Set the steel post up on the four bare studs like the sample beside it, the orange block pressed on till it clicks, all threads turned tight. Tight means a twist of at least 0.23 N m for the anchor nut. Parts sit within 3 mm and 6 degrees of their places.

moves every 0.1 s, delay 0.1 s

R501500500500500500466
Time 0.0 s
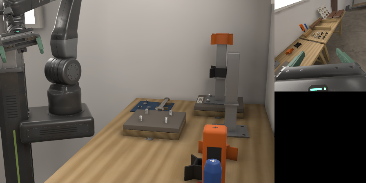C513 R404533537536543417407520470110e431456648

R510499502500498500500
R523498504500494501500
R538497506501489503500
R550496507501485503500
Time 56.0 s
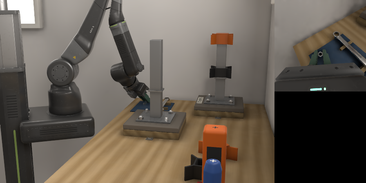C513 R509604661550570551571500429016e475469624

R499498500
R499493500
R499486498
R497479488500502500500
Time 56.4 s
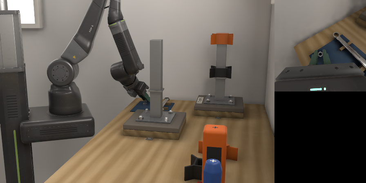C513 R508600660551570551571501429016e470466625

R494474475500505500500
R491475462500507500500
R490479453499508500500
R490482448499509500500
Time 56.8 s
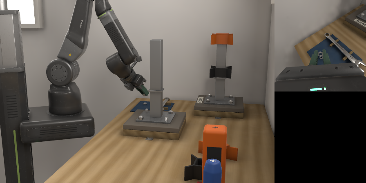C513 R505591645555569546564501423016e451458620

R490485447500510500500
R490487447500511500500
R491489447499512500500
R491490446499512501500
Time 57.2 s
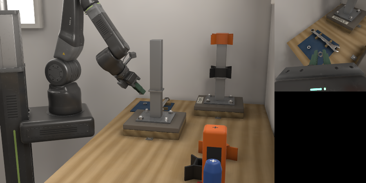C513 R501585622562569537551500414016e438455616

R492491446500511501500
R493493445500511500500
R493495445499510500500
R495497445499509500500
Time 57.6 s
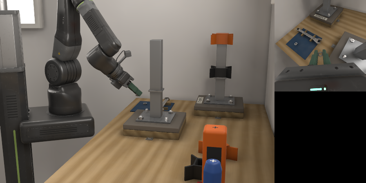C513 R498582598567570527537501407016e433455612

R497500447500509500500
R503506457500507500500
R508510471499505500500
R507508486
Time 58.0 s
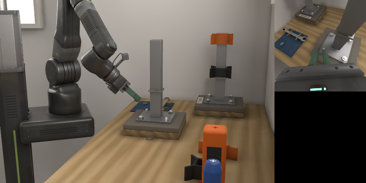C513 R499584579569570520527501404016e437457602

hold
hold
R499499501
R501500501
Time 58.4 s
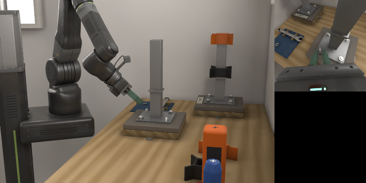C513 R500584578569570519527500404016e438458601

R511501504
R519503508
R518508507
R512511504
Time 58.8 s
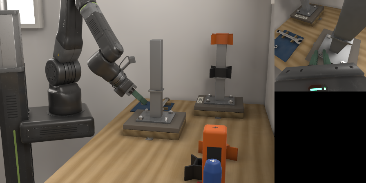C513 R506586580569570519527500404016e442459600

R506511502
R501509501
R499508501
R499507501
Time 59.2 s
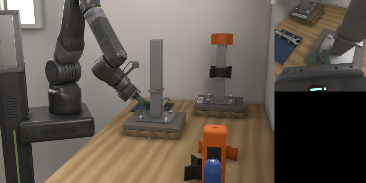C513 R507591581569570519527500404016e447461596

hold
R499501501
R499501501500500500500
hold
R499501501500500500510
R499501501500500500505
hold
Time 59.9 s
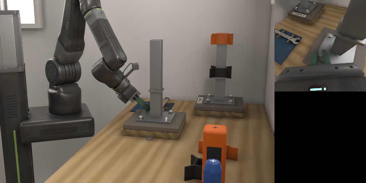C513 R508591581569570519526500404016e447462595

hold
hold
R500500502
R498501503
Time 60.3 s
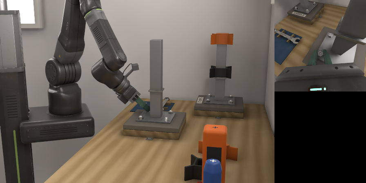C513 R507592581569570519526500404021e448462595

R489501501
R481501497
R485500495
R499499495
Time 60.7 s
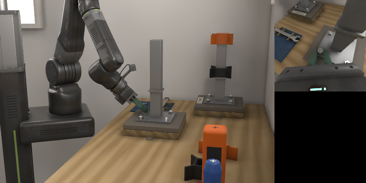C513 R502593580569570519526500404021e445462593

R522500501
R536500509
R529500510
R508500507
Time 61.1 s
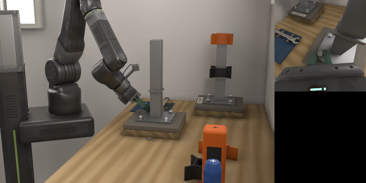C513 R512592581569570519527500404021e451463595

R479500500
R463499492
R470500491
R493499494
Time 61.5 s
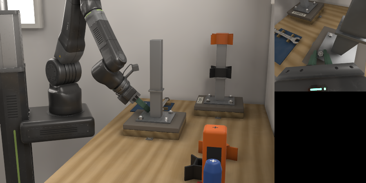C513 R502592579569569519526500404021e446462593

R521500502
R536500509
R529500510
R508500507
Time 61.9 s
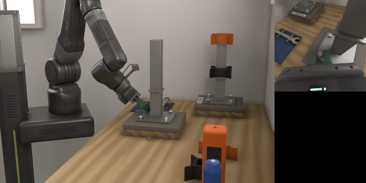C513 R512592581569570519527500404021e451463595

R479499500
R463499493
R471501492
R493499494
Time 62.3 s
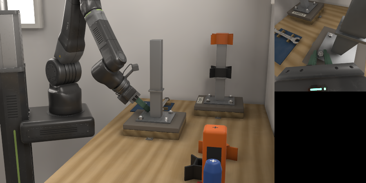C513 R503593580569570519526500404021e446462593

R521500501
R536500509
R529500510
R508500507
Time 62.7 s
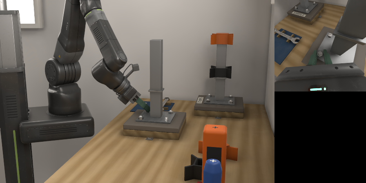C513 R512592581569570519527500404021e450463595

R479500500
R463499492
R471500491
R493499494
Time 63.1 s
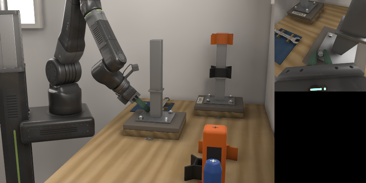C513 R503593580569569519526500404021e446462593

R520500502
R536500509
R529500511
R508500507
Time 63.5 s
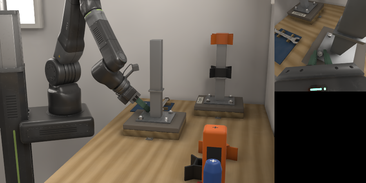C513 R512592581569570519527500404021e451463595

R479499500
R463499492
R471500491
R493499494
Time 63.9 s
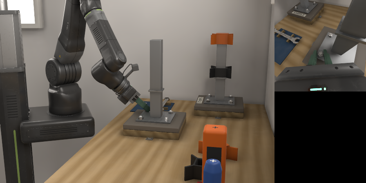C513 R503593580569569519526500404021e446462593

R521500502
R537500509
R529500511
R507501508
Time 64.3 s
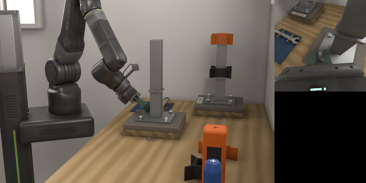C513 R512592581569570519527500404021e451463595

R479499500
R463499492
R471500491
R489499493
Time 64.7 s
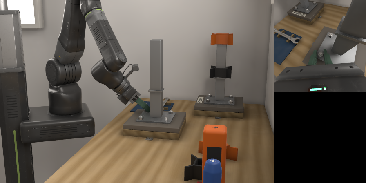C513 R503593580569569519526500404021e446462593

R500500496
R501500499
hold
hold
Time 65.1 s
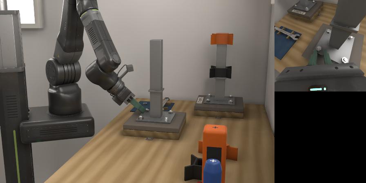C513 R502592578569570519526500404021e446462592

hold
hold
hold
R500500502
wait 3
R516499505
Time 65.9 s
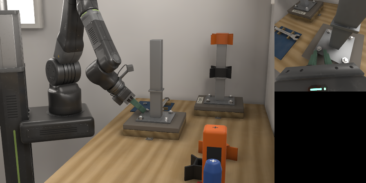C513 R503593578569570519526500404021e446462593

R529499509
R522500511
R505500509
R483499502
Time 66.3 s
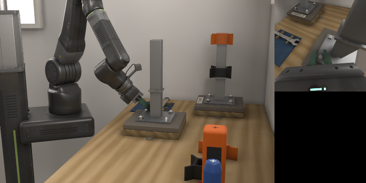C513 R511593582569570519527500404021e449462595

R470499494
R475501493
R494500494
R516500499
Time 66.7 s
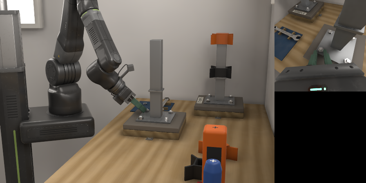C513 R502592579569569519526500404021e446462593

R528500507
R521499511
R505500509
R483499502
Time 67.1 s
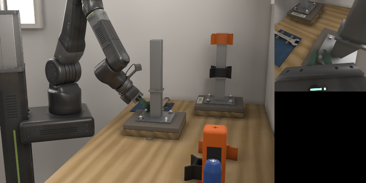C513 R511592582569570519527500404021e449462595

R470499494
R474501493
R494500494
R517500499
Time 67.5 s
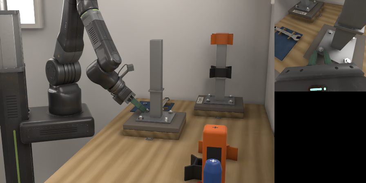C513 R502592579569569519526500404021e446462593

R529500506
R521500509
R507500505
R494500501
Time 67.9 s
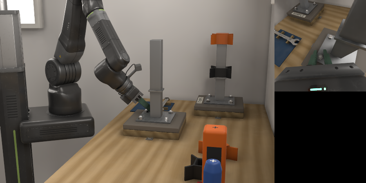C513 R511593581569570519527500404021e450462595

R489500499
R492500499
hold
hold
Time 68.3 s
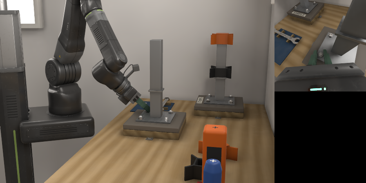C513 R508593581569570519526500404021e448462594

hold
R499500501500500500479
hold
hold
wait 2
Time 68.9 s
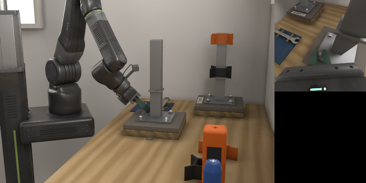C513 R508593581569570519527500404016e448462594

hold
R500499501500504500500
R500499501500510500500
R500499501500514500500
R500499500500516500500
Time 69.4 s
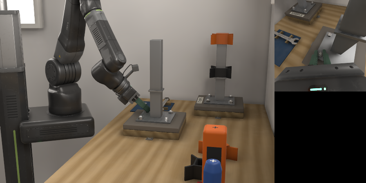C513 R508593580571570513518500402016e447462595

R500499500500516500500
R500499500500517500500
R500499501500513500500
R500499501501507500500
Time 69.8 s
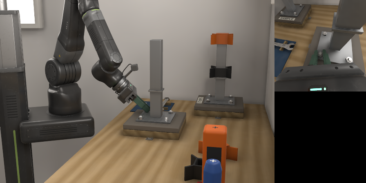C513 R508593580572570497496500400016e446461598

hold
hold
R500499501500502500513
hold
hold
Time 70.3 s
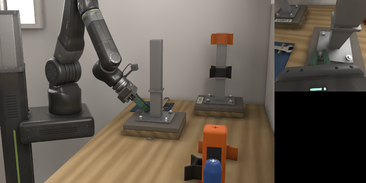C513 R508593580571570496494500400016e446460598

hold
hold
R498494501
R496488503
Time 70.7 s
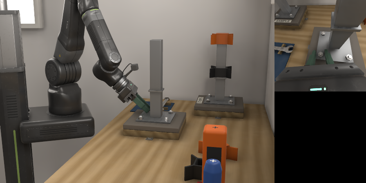C513 R508593580571570495492500400029e445460599

R492484512500496500500
R489482522500490500500
R491485533500485500500
R495491540500482500500
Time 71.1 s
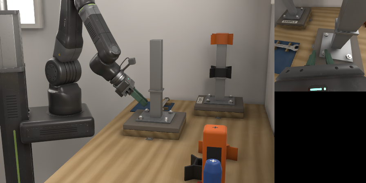C513 R504585587572570502502500400029e437456609

R498496541500481500500
R499498539500482500500
R500499537500482500500
R500501536500481500500
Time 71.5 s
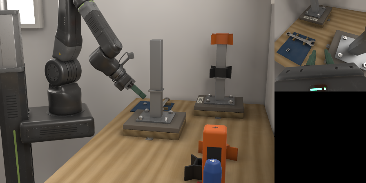C513 R503584604568570521529500404029e436455614

R500502535500481500500
R501503535501481500500
R501503535501481500500
R501504535500481500500
